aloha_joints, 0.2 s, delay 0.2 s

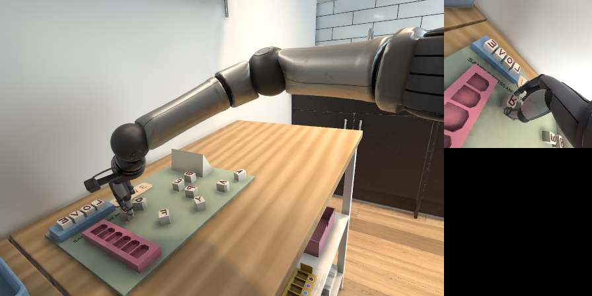R joints 97 67 64 79 -123 -62 84, 545 -458 37, 0 0 -100, 54 -84 0, 17, tips 13 19 105, 13 61 105, 5 36 62, -8 34 56. Torso joints 790. Base. Camera 382 78 354, -13 -92 -36, -98 17 -10
[1.694, 1.165, 1.108, 1.385, -2.138, -1.079, 1.471, 0.21, 0.013, 0.019, 0.105, 0.013, 0.061, 0.105, 0.005, 0.036, 0.062, -0.008, 0.034, 0.056, 0.790, 0.000, 0.000, 0.000]

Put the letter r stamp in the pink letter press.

[1.684, 1.159, 1.103, 1.377, -2.140, -1.065, 1.480, 0.00, 0.014, 0.034, 0.101, 0.015, 0.045, 0.102, 0.005, 0.036, 0.059, -0.008, 0.034, 0.053, 0.790, 0.000, 0.000, 0.000]
